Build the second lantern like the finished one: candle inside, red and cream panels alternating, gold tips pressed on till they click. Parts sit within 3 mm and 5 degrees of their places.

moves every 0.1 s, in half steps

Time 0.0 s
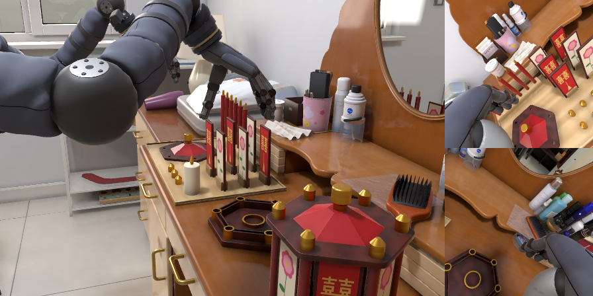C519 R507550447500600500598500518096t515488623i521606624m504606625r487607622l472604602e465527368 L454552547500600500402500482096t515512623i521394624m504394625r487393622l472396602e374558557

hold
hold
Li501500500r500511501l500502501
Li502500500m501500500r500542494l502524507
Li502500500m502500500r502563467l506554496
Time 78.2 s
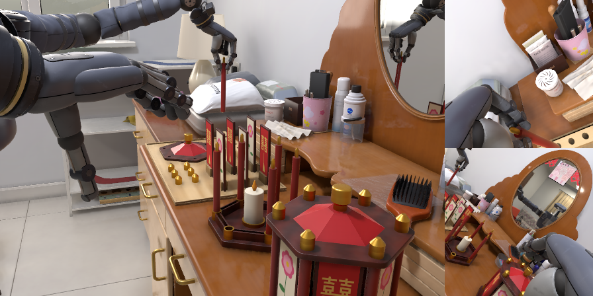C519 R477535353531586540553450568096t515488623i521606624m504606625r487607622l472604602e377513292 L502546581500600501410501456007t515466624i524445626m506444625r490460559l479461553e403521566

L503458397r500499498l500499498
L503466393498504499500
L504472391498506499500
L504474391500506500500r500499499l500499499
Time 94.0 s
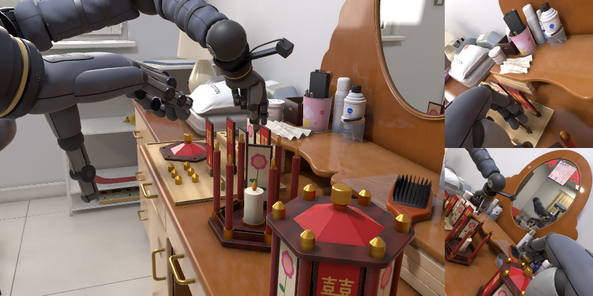C519 R477535353531586540553450568096t515488623i521606624m504606625r487607622l472604602e377513292 L520562477514599505470509405024t515473624i524433626m506434626r490459563l478461556e459497513

L493502542505534510500r500500502l500500502
L493502542505534510500
L493502542505534510500r500501501l501500502
L492504544507534511500r500501501
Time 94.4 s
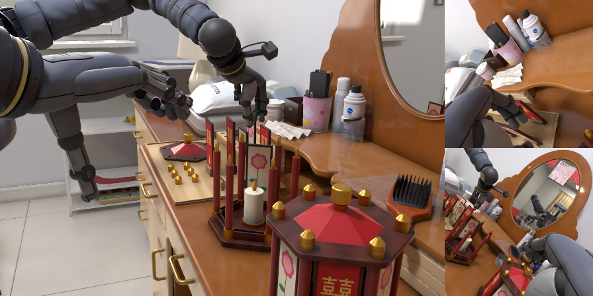C519 R477535353531586540553450568096t515488623i521606624m504606625r487607622l472604602e377513292 L519563486508600506446509416024t515473624i524433626m506434626r490459565l478461559e453494523

L492504544507534511500
L493504542505534510500
L493504542505534508500
L493506542505534508500e466496541
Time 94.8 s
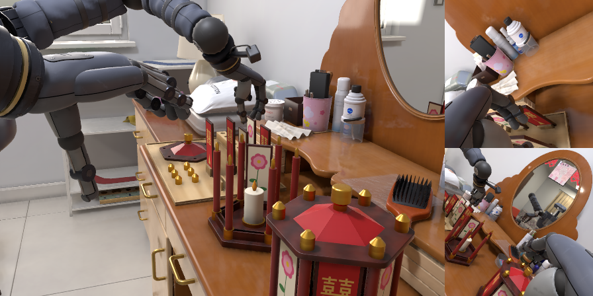C519 R477535353531586540553450568096t515488623i521606624m504606625r487607622l472604602e377513292 L517564495503600508429508431024t515473624i524433626m506434626r490460566l479461559e446495534

L493508542505534510500
L494508540505532510500
L495514538505532510500
L496520535505534510500
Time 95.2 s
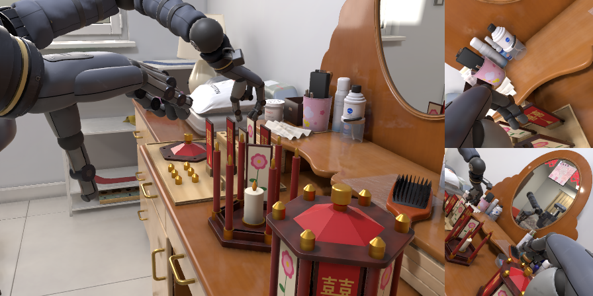C519 R477535353531586540553450568096t515488623i521606624m504606625r487607622l472604602e377513292 L516566505497599513412504453024t515473624i524433626m506434626r490460566l479461559e439495542

L495526526505528508500
L496528518504522506500
L497518508503512503500
L499506502
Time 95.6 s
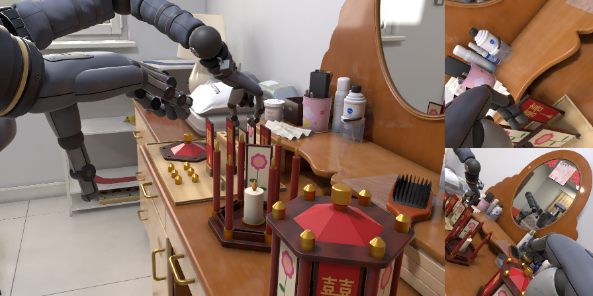C519 R477535353531586540553450568096t515488623i521606624m504606625r487607622l472604602e377513292 L515571509495598517405500469024t515473624i524433626m506434626r490460566l479461559e437498546

hold
hold
hold
hold
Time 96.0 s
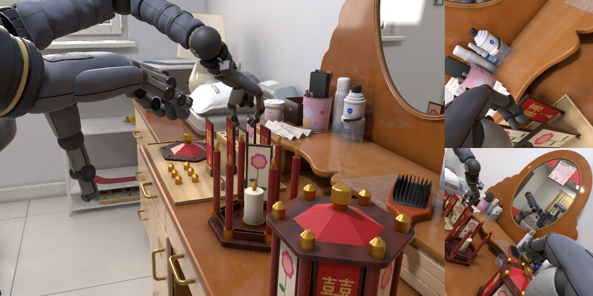C519 R477535353531586540553450568096t515488623i521606624m504606625r487607622l472604602e377513292 L515571509495598517405500469024t515473624i524433626m506434626r490460566l479461559e437498546

hold
L500516500t500497500i500503500m500502500
L500534500t500495499i500505499m500503499r500500499
L500540500t500497500m500504500r499500500
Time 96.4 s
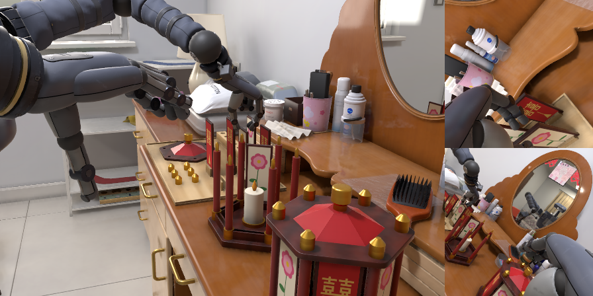C519 R477535353531586540553450568096t515488623i521606624m504606625r487607622l472604602e377513292 L515574509495598517405500469020t515470624i524436626m506435625r490460566l479461559e437500545

L500534500t500497499i500503499m500502499r499500500
L499520502t501492498i499505499m500504498r500500498l500500498
Lt500499500i499500500m500501500r501500500l500500501
Lt500496499i500501500m500503500r500500499l500500499
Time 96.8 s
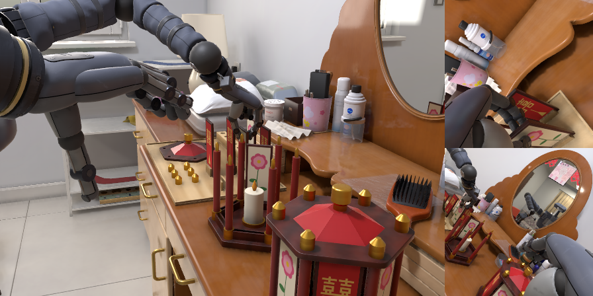C519 R477535353531586540553450568096t515488623i521606624m504606625r487607622l472604602e377513292 L515579509495598517405500469010t516465623i523440625m506439624r490460565l479461558e438502545

Lt499503501i501498501m500499501r500500501l500500501
L500500500t500498500i500502500m500501500
Lt499503501i500499500m500499500
Lm500499500
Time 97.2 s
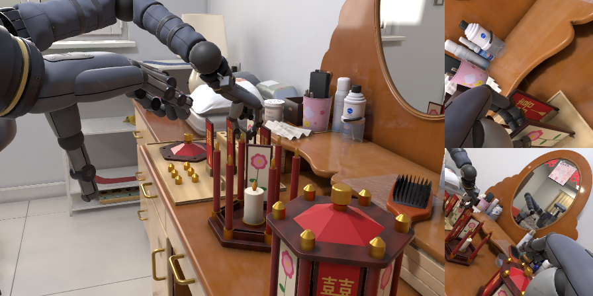C519 R477535353531586540553450568096t515488623i521606624m504606625r487607622l472604602e377513292 L515579509495598517405500469010t515465624i523440625m506440625r490460566l478461559e438502545

Lt500499501i500502501m500502501
Lt500496500i500504500m500504500
Li500505500m500505500
Lt500495500i500506500m500505500
